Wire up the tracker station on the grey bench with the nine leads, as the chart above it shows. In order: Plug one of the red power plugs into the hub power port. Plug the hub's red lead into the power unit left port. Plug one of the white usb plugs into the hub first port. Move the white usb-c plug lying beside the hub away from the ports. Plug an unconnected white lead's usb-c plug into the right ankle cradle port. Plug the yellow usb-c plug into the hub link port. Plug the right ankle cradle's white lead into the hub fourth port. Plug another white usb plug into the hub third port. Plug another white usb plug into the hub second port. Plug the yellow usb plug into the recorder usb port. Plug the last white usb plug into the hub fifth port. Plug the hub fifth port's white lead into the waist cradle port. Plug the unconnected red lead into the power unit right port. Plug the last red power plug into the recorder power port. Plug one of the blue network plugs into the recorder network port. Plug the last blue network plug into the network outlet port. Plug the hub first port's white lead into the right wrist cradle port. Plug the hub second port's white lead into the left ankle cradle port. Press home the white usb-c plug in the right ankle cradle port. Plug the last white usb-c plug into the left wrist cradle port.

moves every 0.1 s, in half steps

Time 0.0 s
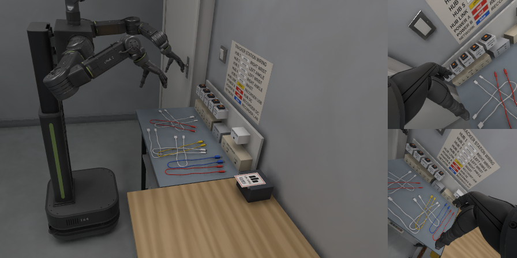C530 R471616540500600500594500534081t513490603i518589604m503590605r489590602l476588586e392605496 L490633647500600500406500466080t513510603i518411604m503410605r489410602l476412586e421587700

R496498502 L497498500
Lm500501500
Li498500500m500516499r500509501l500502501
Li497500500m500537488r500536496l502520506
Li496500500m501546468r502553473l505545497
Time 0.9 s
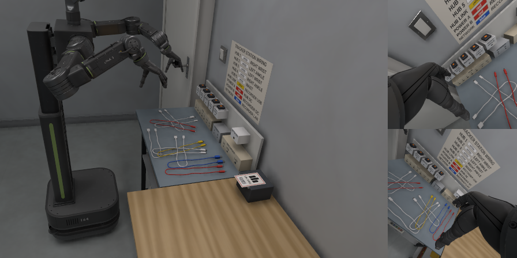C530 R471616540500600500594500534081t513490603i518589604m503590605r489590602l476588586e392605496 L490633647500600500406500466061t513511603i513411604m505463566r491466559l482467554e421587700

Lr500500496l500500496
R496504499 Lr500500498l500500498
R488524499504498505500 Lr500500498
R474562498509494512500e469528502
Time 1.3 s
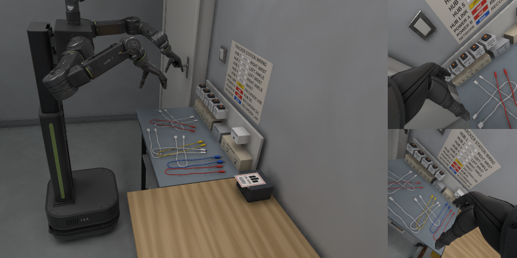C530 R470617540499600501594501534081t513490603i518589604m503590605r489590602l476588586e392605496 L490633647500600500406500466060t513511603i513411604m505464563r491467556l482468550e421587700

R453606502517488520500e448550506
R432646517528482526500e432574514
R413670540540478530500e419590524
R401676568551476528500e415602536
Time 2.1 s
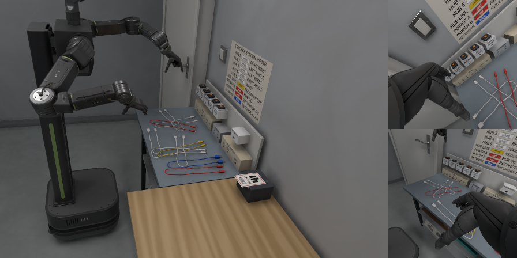C530 R446660559472588538584503555081t513490603i518589604m503590605r489590602l476588586e370629505 L490633647500600500406500466060t513511603i513411604m505464563r491467556l482468550e421587700

R468530549522492504500
hold
hold
R495500504
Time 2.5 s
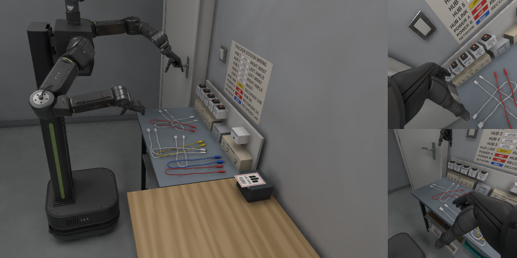C530 R443662563470585543582500557081t513490603i518589604m503590605r489590602l476588586e368633508 L490633647500600500406500466060t513511603i513411604m505464563r491467556l482468550e421587700

hold
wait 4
R496496502
hold
hold
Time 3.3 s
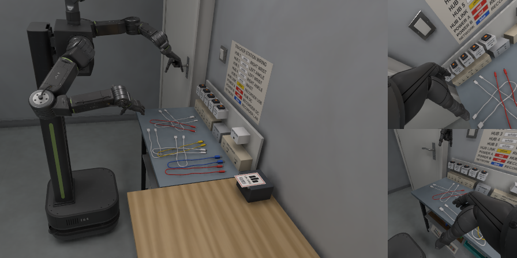C530 R443662563470585544582500557081t513490603i518589604m503590605r489590602l476588586e368633508 L490633647500600500406500466060t513511603i513411604m505464563r491467556l482468550e421587700

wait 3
L495502496496500499500
L493508490490502500500e501522506
L491516478483502500500e501538506
L488520469474504501500e501560508
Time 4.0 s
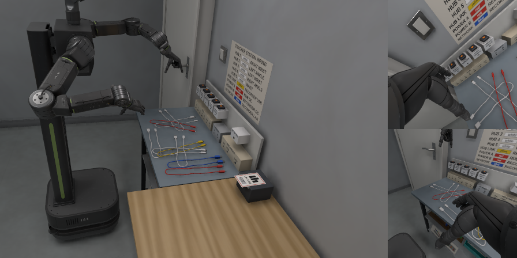C530 R443662563470585544582500557081t513490603i518589604m503590605r489590602l476588586e368633508 L489634645500600496406499467060t513511603i513411604m505464563r491467556l482468550e421589700

L486526462466502502500e497584510
L484526461457500500500e492602514
L485528466450496500500e482620517
L488528479442490497500e471634518
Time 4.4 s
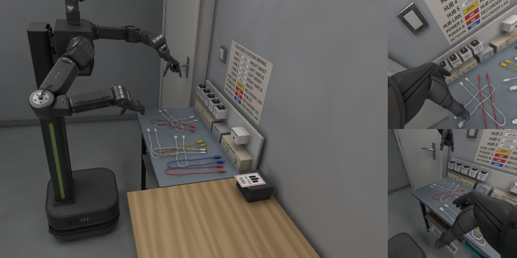C530 R443662563470585544582500557081t513490603i518589604m503590605r489590602l476588586e368633508 L487638638499597477405491469060t513511603i513411604m505464563r491467556l482468550e420603702

L492528497438484496500e457646518
L496532525435474496500e441656516
L500540557434464495500e423664512
L499552594435452496500e401666508
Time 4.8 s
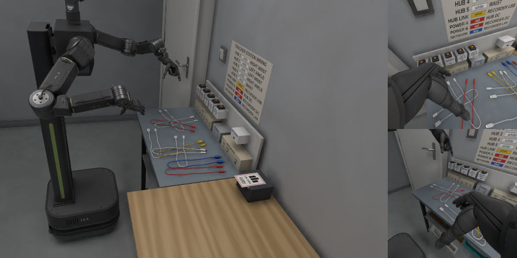C530 R443662563470585544582500557081t513490603i518589604m503590605r489590602l476588586e368633508 L487642638505584446409482463060t513511603i513411604m505464563r491467556l482468550e412626705

L494570635442440497500e379664504
L481592676448430499500e360656500
L459616712459420502500e339644494
L430638740471414506500e324628491
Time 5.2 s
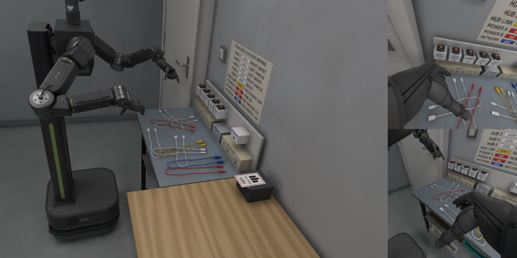C530 R443662563470585544582500557081t513490603i518589604m503590605r489590602l476588586e368633508 L486653660527565429424468443060t513511603i513411604m505464563r491467556l482468550e393650706

L393652760483410510500e311606486
L354656771495408514500e303584482
L316652772507410518500e302560481
L286636765519414522500e304538481
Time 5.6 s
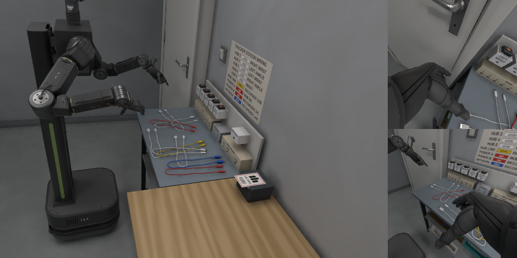C530 R443662563470585544582500557081t513490603i518589604m503590605r489590602l476588586e368633508 L469676701554562443460459418060t513511603i513411604m505464563r491467556l482468550e364665704

L263614750528420526500e312516481
L251586728534428528500e324498481
L250558703538436529500
L261530676540446530500
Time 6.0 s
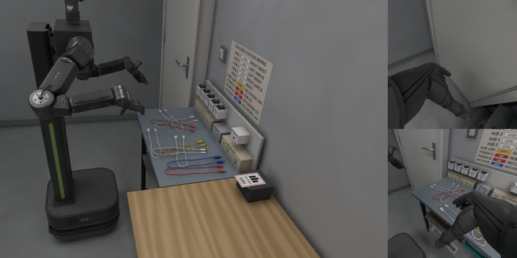C530 R443662563470585544582500557081t513490603i518589604m503590605r489590602l476588586e368633508 L438691734561574472496468405060t513511603i513411604m505464563r491467556l482468550e336666701

L281506648540454527500
L309490622538464526500
L342480597533472522500e416464492
L378478573526478519500e435468496
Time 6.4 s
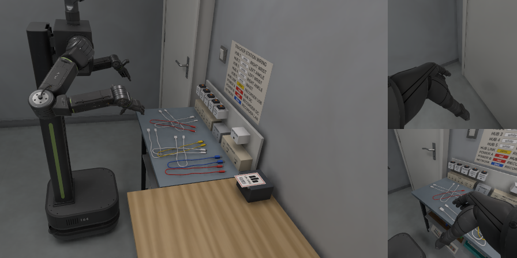C530 R443662563470585544582500557081t513490603i518589604m503590605r489590602l476588586e368633507 L402693759552585504523490403060t513511603i513411604m505464563r491467556l482468550e318661699

L414480551519484514500
L450486530
hold
hold
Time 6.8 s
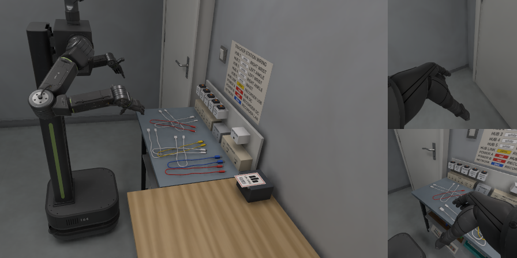C530 R443662563470585543582500557081t513490603i518589604m503590605r489590602l476588586e368633508 L391690766547587514530499404060t513511603i513411604m505464563r491467556l482468550e312658698

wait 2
L498500499
hold
B501498499
B503492494
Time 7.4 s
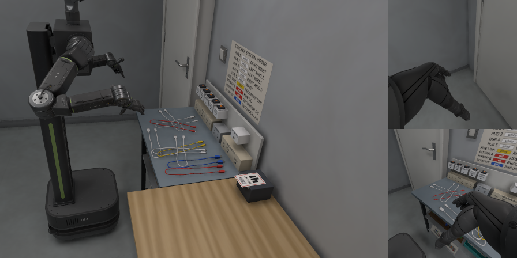C530 R443662563470585543582500557081t513490603i518589604m503590605r489590602l476588586e368633507 L390690766546587514530500405060t513511603i513411604m505464563r491467556l482468550e312658698

B505484488
B508475481
B511466475
B514457469
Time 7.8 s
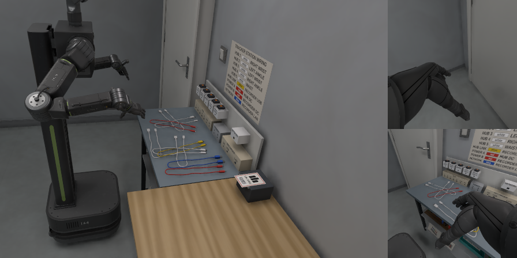C530 R446661551472585545585500553081t513490603i518589604m503590605r489590602l476588586e368633499 L404690756547587512525500403060t513511603i513411604m505464563r491467556l482468550e323658692

B516450464
B517445459
B518440455
B519436452
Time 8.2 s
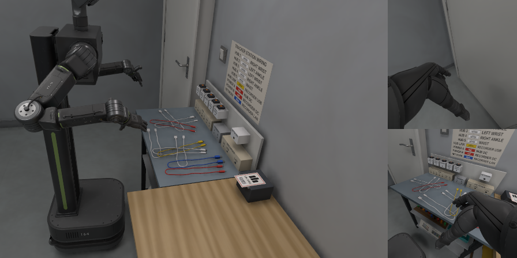C530 R452662521477585548591500543081t513490603i518589604m503590605r489590602l476588586e368633478 L434690730548588506514500401060t513511603i513411604m505464563r491467556l482468550e345658676

B520432450
B521431449
B521430449
B521431449
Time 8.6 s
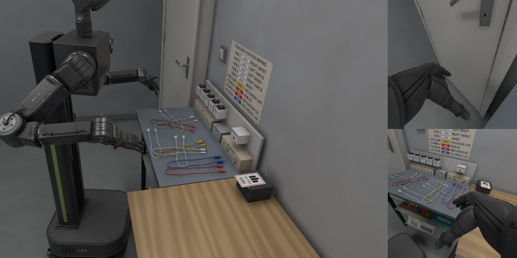C530 R454662482485585551596500529081t513490603i518589604m503590605r489590602l476588586e365633453 L467690691548588500499500400060t513511603i513411604m505464563r491467556l482468550e371658651

B520433451
B519437453
B518441457
B517446460
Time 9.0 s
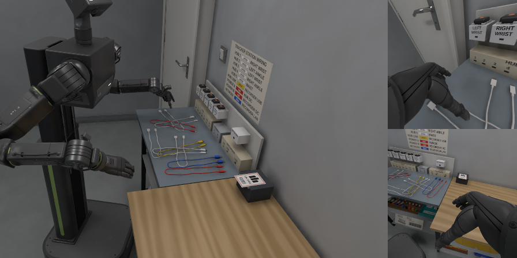C530 R450662446492585553599500515081t513490603i518589604m503590605r489590602l476588586e359633429 L492690652548588493486500401060t513511603i513411604m505464563r491467556l482468550e392658625

B515453465
B513460470
B510468477
B508477483
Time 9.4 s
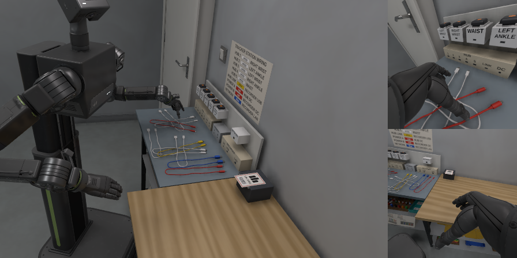C530 R446662425496585553600500507081t513490603i518589604m503590605r489590602l476588586e353633415 L504690626547588489477500403060t513511603i513411604m505464563r491467556l482468550e403658607

B505486489
hold
hold
hold
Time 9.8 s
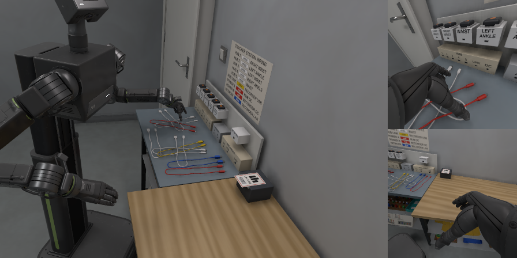C530 R444662419497585553600500505081t513490603i518589604m503590605r489590602l476588586e351633412 L508690618547588488475500403060t513511603i513411604m505464563r491467556l482468550e406658603

hold
hold
L501500498
L508508509t500494501i500506501
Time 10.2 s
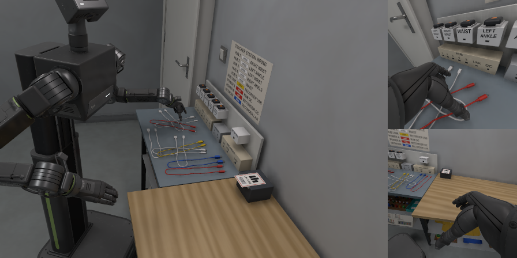C530 R444662419497585553600500505081t513490603i518589604m503590605r489590602l476588586e351633412 L508690619547588488475500403060t513511603i513411604m505464563r491467556l482468550e405658603

L519518524t500491500i500511498
L535532544t500489495i500512494
L548542556t500488488i500512487
L548540556t500489487i500510489
